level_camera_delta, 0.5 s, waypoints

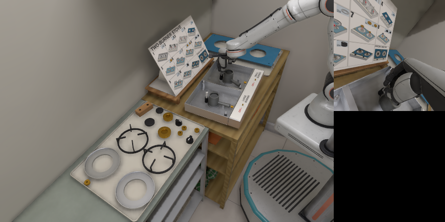R 254 857 1158, -1 99 11, 3 -11 99, 2, tips 21 55 177, 34 79 178, 9 78 177, -14 60 80, -31 60 72. Base. Camera 942, -6 71 70, 100 8 0

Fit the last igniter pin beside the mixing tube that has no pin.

R500500500500500500531t500481499i500516500m500517500r500498505l500499505 B500500500
